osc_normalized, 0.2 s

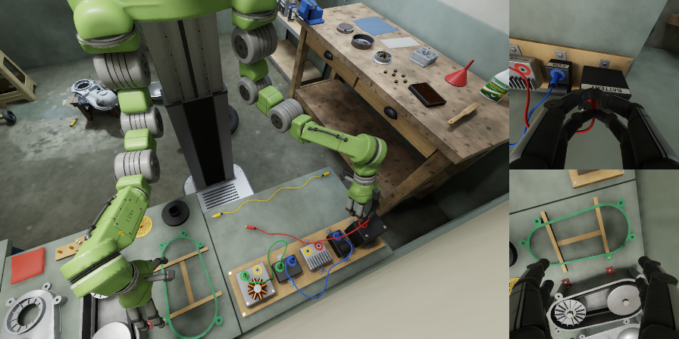R 610 -301 161, 8 5 -100, 97 -23 6, 126, tips 18 -74 147, 18 74 147, -18 74 147, -18 -74 147. L 643 354 129, 43 7 -90, -14 99 1, 0, tips 18 3 145, 18 -5 145, -18 -7 147, -18 8 147. Base. Camera 763 -110 830, -50 24 -83, 40 92 3

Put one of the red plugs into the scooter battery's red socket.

[0.002, 0.000, -0.001, 0.000, 0.000, 0.000, -1.00, 0.000, 0.000, 0.000, 0.000, 0.000, 0.000, 0.000, 0.000, 0.000, 0.000, 0.000, 0.000, 0.010, 0.004, 0.031, 0.000, 0.000, 0.000, 1.00, 0.000, 0.056, 0.055, 0.000, -0.062, 0.093, 0.000, -0.062, 0.094, 0.000, 0.067, 0.093, 0.000, 0.000, 0.000]
